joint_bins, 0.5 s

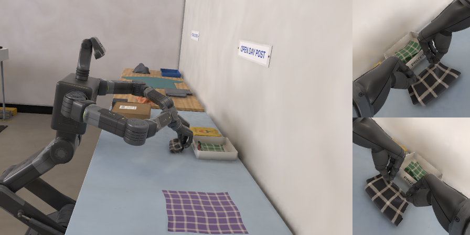R joints 87 31 -84 94 53 -55 56, 601 -29 48, 4 20 -98, 95 30 11, 0, tips 16 39 125, 22 51 126, 4 49 125, -13 47 121, -28 49 109. L joints 94 35 -93 95 58 -49 58, 601 61 49, 4 -20 -98, -95 29 -10, 0, tips 15 -41 125, 21 -50 126, 4 -50 126, -12 -47 122, -28 -49 110. Torso joints 201. Base. Camera 345 -1675 674, 12 95 -28, 99 -9 10

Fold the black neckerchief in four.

149 134 135 147 138 110 134 0 128 128 128 128 128 128 128 128 128 128 128 128 128 128 128 150 135 136 147 137 110 133 0 128 128 128 128 128 128 128 128 128 128 128 128 128 128 128 128 128 128 128
